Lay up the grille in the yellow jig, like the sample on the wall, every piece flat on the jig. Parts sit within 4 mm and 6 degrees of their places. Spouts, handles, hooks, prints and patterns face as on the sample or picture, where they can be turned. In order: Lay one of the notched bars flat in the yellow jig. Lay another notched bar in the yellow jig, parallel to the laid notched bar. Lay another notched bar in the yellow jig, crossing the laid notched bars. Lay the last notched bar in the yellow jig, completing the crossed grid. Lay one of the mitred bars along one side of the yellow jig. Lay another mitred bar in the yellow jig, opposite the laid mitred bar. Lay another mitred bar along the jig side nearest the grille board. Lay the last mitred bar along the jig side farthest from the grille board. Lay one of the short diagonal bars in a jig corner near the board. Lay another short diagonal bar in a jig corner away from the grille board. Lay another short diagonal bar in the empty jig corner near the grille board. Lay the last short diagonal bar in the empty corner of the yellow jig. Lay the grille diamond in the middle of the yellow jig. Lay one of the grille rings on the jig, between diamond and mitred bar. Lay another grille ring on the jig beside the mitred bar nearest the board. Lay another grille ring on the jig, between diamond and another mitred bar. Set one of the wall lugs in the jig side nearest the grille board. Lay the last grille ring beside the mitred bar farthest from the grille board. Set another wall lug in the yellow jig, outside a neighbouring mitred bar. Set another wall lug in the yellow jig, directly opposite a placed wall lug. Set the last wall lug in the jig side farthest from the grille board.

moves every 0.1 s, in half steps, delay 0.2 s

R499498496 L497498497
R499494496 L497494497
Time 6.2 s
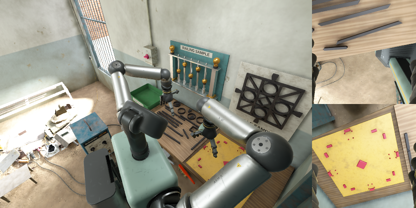C539 R549685382500600499461501592126t500425645i523574647m500574647r477574647e561596309 L503695474500600500540500408126t500576645i523426647m500426647r477426647e431600460

R499482498e500484503 L500480497e504484502
R499466498e501468504 L500464497e504466502
R499454496e500456503 L497452497e503454500
R499444496e497452500 L497444497e503452497
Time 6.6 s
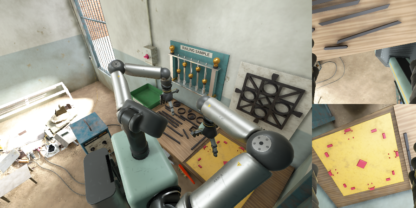C539 R549682382500600499461501592126t500425645i523574647m500574647r477574647e561595309 L503692474500600500540500408126t500576645i523426647m500426647r477426647e431599460

R499446496e496454501 L499446496e503454497
R497456497e500460503 L499456496e506458500
R497462497e501462504 L500462497e504460502
R499462498e501462504 L499460498e504460502
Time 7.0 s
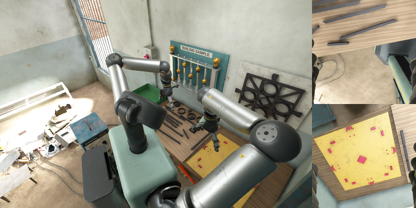C539 R549671382500600499461501592126t500425645i523574647m500574647r477574647e560584309 L503681474500600500540500408126t500576645i523426647m500426647r477426647e431589459

R500460497e500460503 L497458497e503460500
R499464496e503464503 L497464497e504462505
R498476494e504472505 L499476496e505472506
hold
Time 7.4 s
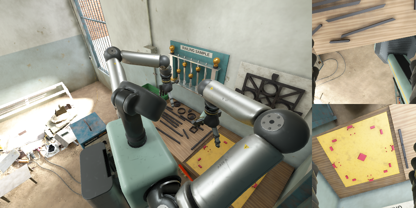C539 R549663382500600499461501592126t500425645i523574647m500574647r477574647e561576309 L503673474500600500540500408126t500576645i523426647m500426647r477426647e431580459

R500500497
hold
hold
L497496497
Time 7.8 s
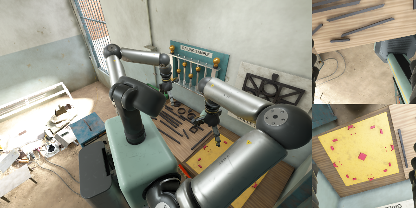C539 R549662382500600499461501592126t500425645i523574647m500574647r477574647e561572309 L503671474500600500540500408126t500576645i523426647m500426647r477426647e432577460

E492500
R497498497 E469500
E435500
E402499
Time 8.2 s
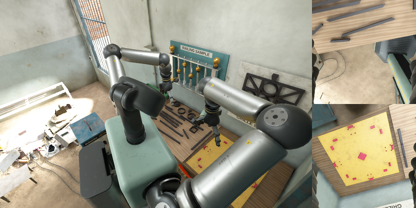C539 R549661382500600499461501592126t500425645i523574647m500574647r477574647e561572309 L503671474500600500540500408126t500576645i523426647m500426647r477426647e431577460

E380499
E374499
E386499
E413500
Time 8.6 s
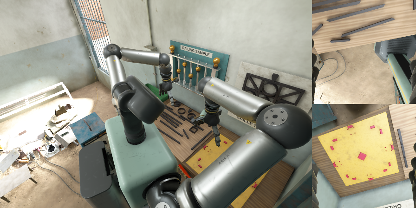C539 R549661382500600499461501592126t500425645i523574647m500574647r477574647e561572309 L503671474500600500540500408126t500576645i523426647m500426647r477426647e431577460

hold
hold
hold
hold
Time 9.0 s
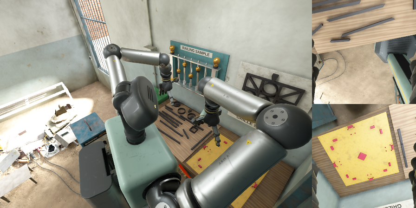C539 R549661382500600499461501592126t500425645i523574647m500574647r477574647e561572309 L503671474500600500540500408126t500576645i523426647m500426647r477426647e431577460

hold
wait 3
B501505503
B503512507
B506519512
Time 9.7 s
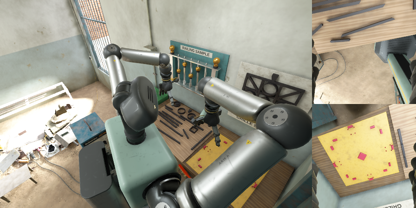C539 R549661382500600499461501592126t500425645i523574647m500574647r477574647e561572309 L503671474500600500540500408126t500576645i523426647m500426647r477426647e431577460

B508526516
B510534520
B511539523
B512544527
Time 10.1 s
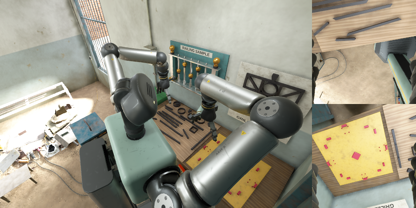C539 R547661392500600500458500591126t500425645i523574647m500574647r477574647e561572320 L497671482500600501543500410126t500576645i523426647m500426647r477426647e426577467

B513550531
B514555533
B515558535
B516560537
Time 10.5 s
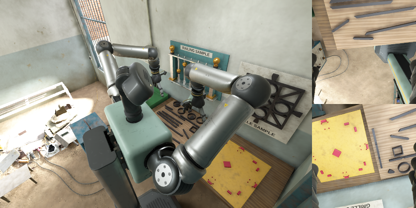C539 R539661418500600499451501587126t500425645i523574647m500574647r477574647e558572348 L482671504500600500550500413126t500576645i523426647m500426647r477426647e412577483

B517562539
B517563538
B516563538
B516562538
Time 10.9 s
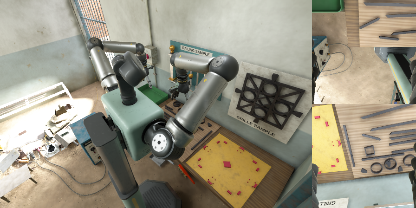C539 R524661454500600499441501581126t500425645i523574647m500574647r477574647e551572385 L458671533500600500559500419126t500576645i523426647m500426647r477426647e391577503

B516560537
B516558536
B514554533
B514551531
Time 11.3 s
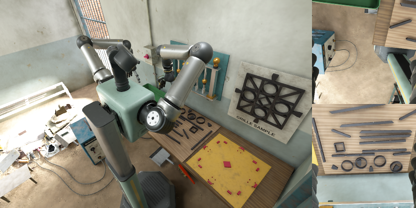C539 R504661488500600499432501574126t500425645i523574647m500574647r477574647e540572423 L430671559500600500568500427126t500576645i523426647m500426647r477426647e367577522

B513547528
B511540525
B509535522
B508529518
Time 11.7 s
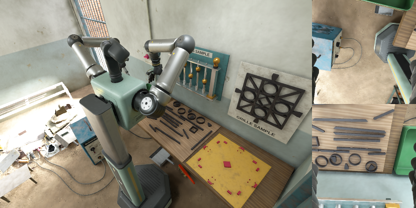C539 R486661514501600499426501567126t500425645i523574647m500574647r477574647e527572452 L405671578500600500575500433126t500576645i523426647m500426647r477426647e346577535

B506521513
B504514508
B502506504
hold
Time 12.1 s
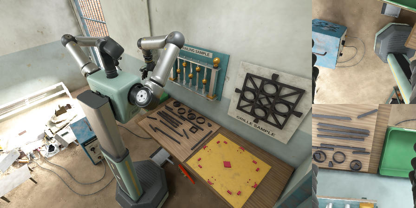C539 R473661529501600499422501563126t500425645i523574647m500574647r477574647e519572469 L389671588500600500578500438126t500576645i523426647m500426647r477426647e333577542

hold
hold
hold
hold
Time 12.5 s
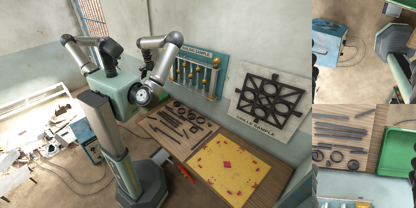C539 R473661530500600499422501562126t500425645i523574647m500574647r477574647e518572471 L388671588500600500579500438126t500576645i523426647m500426647r477426647e332577542

hold
hold
hold
R506504490500498500500 L507494493500496500500
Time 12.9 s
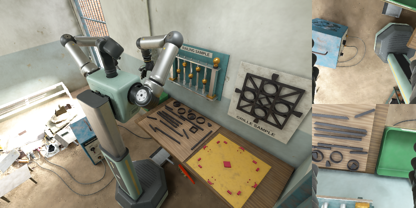C539 R472661530501600499422501562126t500425645i523574647m500574647r477574647e517572471 L388671589500600500579500438126t500576645i523426647m500426647r477426647e332577543

R509510485500494500500t500504500i500496500m500496500r500496500 L510492492500492500500
R516522477500488500500t500507500i500493500m500493500r500493500 L517490492497486501500
R524532468500484500500t500510500i500490500m500490500r500490500 L525486487497480501500
R533540462502480501500t500510500i500489500m500489500r500489500 L533480485497474501500
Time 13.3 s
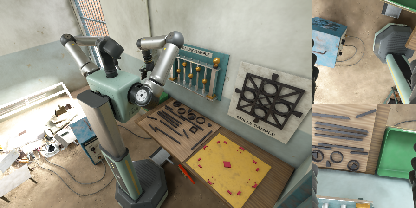C539 R473663529501600499421501561126t500425645i523573647m500573647r477573647e519573471 L389670588500600500580500440126t500576645i523426647m500426647r477426647e332576543

R539544456502478501500t500509500i500489500m500489500r500489500 L538478481497470501500
R540548452500476500500t500507499i500489499m500489499r500489499 L540478480496470500500
R537548452500474500500t500506499i500489499m500489499r500489499e536518476 L538478481496470500500
R537546455500476500500t500506500i500489500m500489500r500489500e535516474 L537478483496470500500
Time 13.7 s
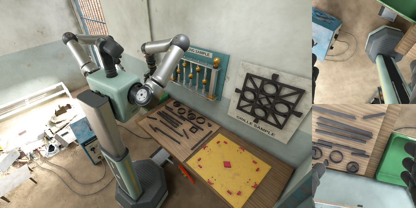C539 R480671522500600500413501549105t500437646i523560647m500560647r477560647e527577467 L395667586500600498590499456126t500576645i523426647m500426647r477426647e336574544

R537546455500476500500t500507500i500489500m500489500r500489500e535520474 L537478483496468500500
R537548455500476500500t500508499i500489500m500489500r500489500 L537478483497468498500
R537548455500476500500t500509500i500488500m500488500r500488500 L538478481497470498500
R537546455502476501500t500510500i500488500m500488500r500488500 L538478481497470498500
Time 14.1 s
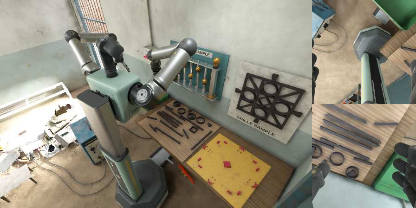C539 R488681512500600500405500532086t500443645i523547647m500547647r477547647e535581461 L404663582501600494598498478126t500576645i523426647m500426647r477426647e341572546

R538546453502476501500t500510500i500488500m500488500r500488500 L539478482497470498500
R539546456501476498500t500511500i500488500m500488500r500488500 L539478482497470498500
R539548456501476498500t500510500i500488500m500488500r500488500e527524472 L537478483497470498500
R537548455500478500500t500510500i500488500m500488500r500488500 L535478482497470498500
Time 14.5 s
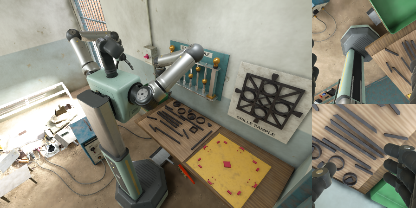C539 R496692503500600500401500514063t500453645i523533647m500533647r477533647e543587454 L412658579504600492600496501126t500576645i523426647m500426647r477426647e344570546

R537546455500476500500t500511500i500494500m500494500r500494500 L537480483495468497500
R537546455500476500500t500512500i500495500m500495500r500495500 L538480481497468498500
R536546457500476500500t500512500i500496500m500496500r500496500 L538478481498470496500
R537548455501476498500t500513500e533552455 L538478481498470496500
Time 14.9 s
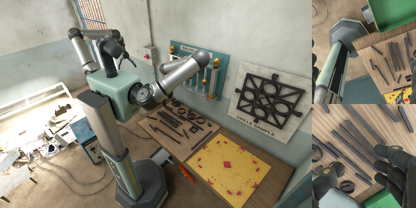C539 R505703494500600500400500496039t500464645i523521647m500521647r477521647e549593447 L420654576508599491597495525126t500576645i523426647m500426647r477426647e347569547

R537548455503476499500t500503499i500499500m500499500r500499500e535570444 L537478483498470496500
R539548456500476500500t500509497i500494499m500494499r500494499e534572438 L537478483498470496500
R538546458500478500500t500502500i500499500m500499500r500499500e523558444 L537478483498470496500
R533542462501480498500t500504500e516548451 L531482484498472496500
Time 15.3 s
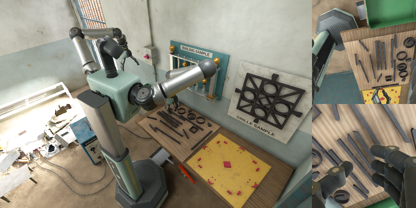C539 R513713484500600500402500478023t500476645i523517647m500517647r477517647e556604437 L429650573512599491588493546126t500576645i523426647m500426647r477426647e349568548

R528536466501482498500t500503501i500502500m500502500r500502500e513548449 L527484486498476496500
R520526475500486500500t500505498i500498499m500498499r500498499e507532462 L518488490499482497500
R511514486500492500500t500500501i500501500m500501500r500501500 L509492494501490498500
R503504495501496498500t500501500
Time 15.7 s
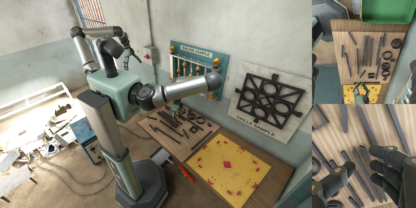C539 R520723476500600500407500463018t500480645i523516646m500516646r477516646e560616425 L436645570517598493577492563126t500576645i523426647m500426647r477426647e351568548

Rt500500501
R498498499
hold
L499498497
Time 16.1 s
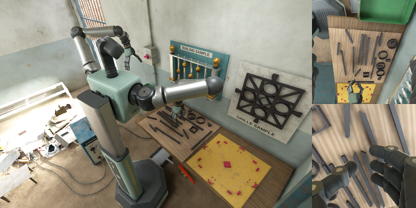C539 R522725474500600500409500459017t500481645i523516646m500516646r477516646e561618422 L438645569517598494574491567126t500576645i523426647m500426647r477426647e352568548

hold
L498498496
R497498498 L498498496
L498498496
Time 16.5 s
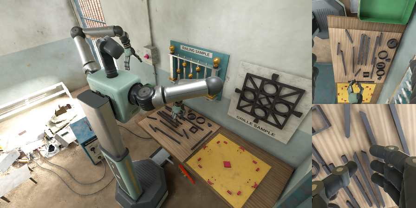C539 R522725474500600500409500459017t500482645i523516646m500516646r477516646e561618422 L438645569518598494574491567126t500576645i523426647m500426647r477426647e352568548

hold
hold
R507502504500498500500
R516508512500496500500
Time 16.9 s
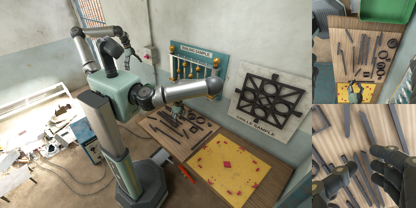C539 R522725474500600500409500459017t500482645i523516646m500516646r477516646e561618422 L438644569518598494574491567126t500576645i523426647m500426647r477426647e352568548

R533518527500492500500
R546526540500488500500e501520522
R559536553500484500500e501530529
R566544557501482498500e499528535
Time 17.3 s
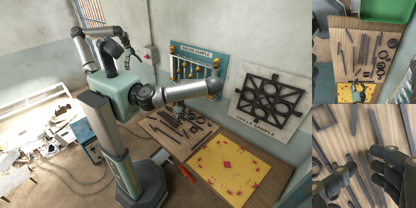C539 R527728478500600500411500455017t500482645i523516646m500516646r477516646e561619423 L438644569518598494574491567126t500576645i523426647m500426647r477426647e352568548

R567550558501482498500e495526549
R564552556501482498500e494526551
R558554550501484498500
R548558540501488498500
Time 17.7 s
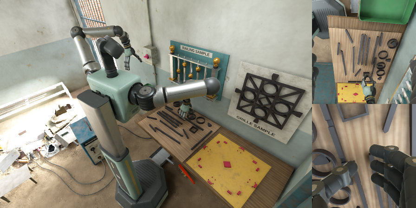C539 R541738491500600499417500444017t500482645i523516646m500516646r477516646e561624431 L438644569518598494574491567126t500576645i523426647m500426647r477426647e352567548

R533550530501492498500
R518542516501494498500
R507530504
R501520498
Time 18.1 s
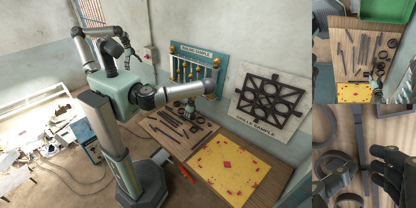C539 R551750499500600499422500437017t500482645i523516646m500516646r477516646e559631440 L438644569518598494574491567126t500576645i523426647m500426647r477426647e352567548

hold
R498502499e499508502
Re499506502
hold
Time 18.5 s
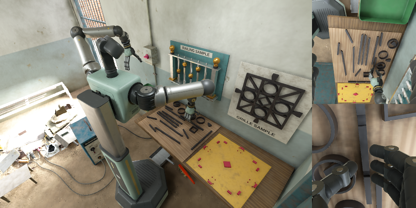C539 R551754499501600499423500436017t500482645i523516646m500516646r477516646e558634442 L438644569518598494574491567126t500576645i523426647m500426647r477426647e351567548

hold
R499502497
R499504494
R499506494498498499500
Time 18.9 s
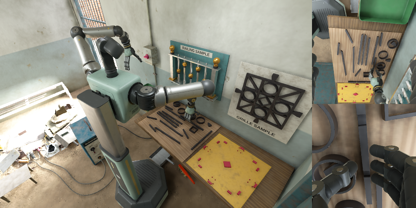C539 R551754499501600499423500436017t500482645i523516646m500516646r477516646e558634442 L438644569518598494574491567126t500576645i523426647m500426647r477426647e352567548

R498508496
R498510499500500500500
R498510499
R498510499
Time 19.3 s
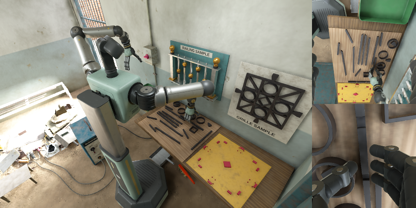C539 R551756499501600499424500436017t500482645i523516646m500516646r477516646e558635443 L438644569518598494574491567126t500576645i523426647m500426647r477426647e352567548

R499510497
R499510497
R499510497
R498510499
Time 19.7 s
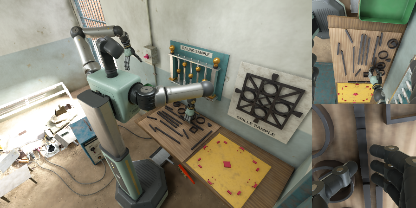C539 R551758499501600499423500436017t500482645i523516646m500516646r477516646e558637443 L438644569518598494574491567126t500576645i523426647m500426647r477426647e352567548

R498508499
R498504499
hold
R498498499
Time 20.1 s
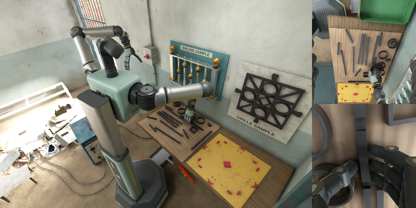C539 R551760499501600499423500436017t500482645i523516646m500516646r477516646e557638444 L438644569518598494574491567126t500576645i523426647m500426647r477426647e352567548

Rt500499500
hold
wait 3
R499500497t500502500i500498500m500498500r500498500
Rt500504500i500496500m500496500r500496500
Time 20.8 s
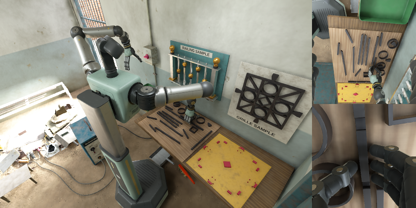C539 R551760499501600499423500436017t500482645i523516646m500516646r477516646e557638444 L438644569518598494574491567126t500576645i523426647m500426647r477426647e352567548

hold
Rt500504500i500496500m500496500r500496500
Rt500504500i500496500m500496500r500496500
Rt500504500i500495500m500495500r500495500
Rt500502500i500499500m500499500r500499500
Rt500507497i500497498m500497498r500498498
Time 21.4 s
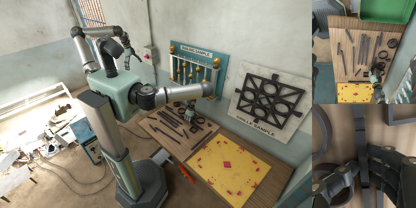C539 R551760499501600499423500436010t500485645i523512647m500512647r477512647e557638444 L438644569518598494574491567126t500576645i523426647m500426647r477426647e352567548

Rt500512494i500495497m500495497r500495497
Rt500514493i500494497m500494497r500494497
R498494499t500513494i500494498m500494498r500493498
R498484499t500512495i500493498m500493498
R498470499
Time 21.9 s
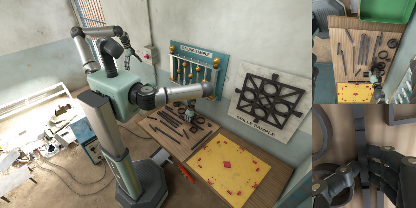C539 R551760499501600499423500436007t500487644i523511646m500511646r477512646e557638444 L438644569518598494574491567126t500576645i523426647m500426647r477426647e352567548

R500462496
R511462479
R521464454
R536472431
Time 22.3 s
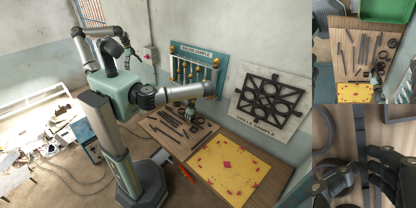C539 R552755498501600499423500436007t500487644i523512647m500511647r477511646e558636442 L438644569518598494574491567126t500576645i523426647m500426647r477426647e351567548

R542482418e511500417
R547488409500502500500
R548492407
R549494410
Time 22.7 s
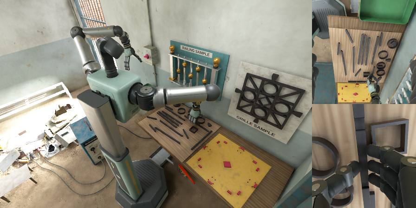C539 R559750483501600499423500436007t500487644i523512647m500511647r477511646e561632427 L438644569518598494574491567126t500576645i523426647m500426647r477426647e351567548

R546496411e491508419
R545496408
R546498406500502500500
R547498409
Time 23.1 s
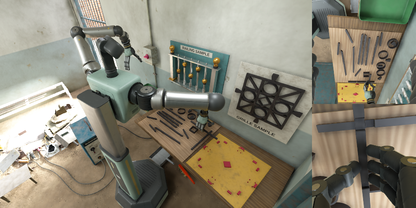C539 R570749463500600499423499436007t500487644i523512647m500511647r477511646e560633407 L438644569518598494574491567126t500576645i523426647m500426647r477426647e352567548

R550496408498502499500
R547496409
R546496411
R546498411
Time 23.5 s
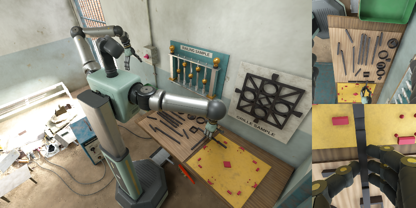C539 R581750443500600498422499437007t500487644i523512647m500511647r477511646e556632392 L438644569518598494574491567126t500576645i523426647m500426647r477426647e352567548

R547498409500502500500
R546500411
R544504410
R541508415
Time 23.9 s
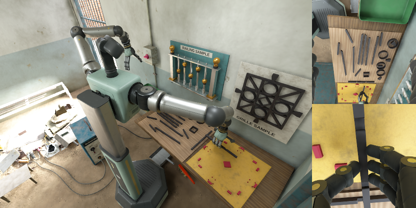C539 R591750424499600498421498438007t500487644i523512647m500511647r477511646e552632381 L438644569517598494574491567126t500576645i523426647m500426647r477426647e352567548

R538510424499502497500
R528514444
R519518462
R509520482
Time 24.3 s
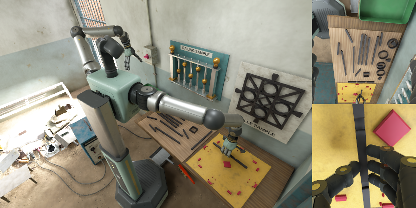C539 R600753406500600498421499439007t500487644i523512647m500511647r477511646e550633377 L438644569517598494574491567126t500576645i523426647m500426647r477426647e352567548

R499518494
R496510500
hold
R497496501500500500500
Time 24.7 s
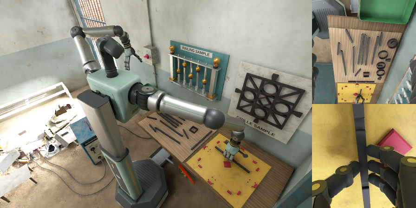C539 R602757403500600498421499439007t500487644i523512647m500511647r477511646e551634379 L438644569517598494574491567126t500576645i523426647m500426647r477426647e352567548

hold
hold
hold
hold
Rt500511496i500492497m500493497
